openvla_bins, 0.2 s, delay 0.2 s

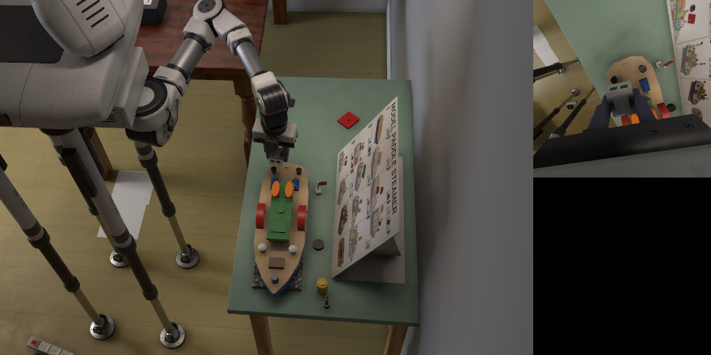R 29 -61 1727, 7 58 81, 96 17 -21, 37. Base. Camera 1528, -7 -58 -81

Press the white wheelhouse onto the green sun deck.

128 139 115 130 145 152 62 128 128 128
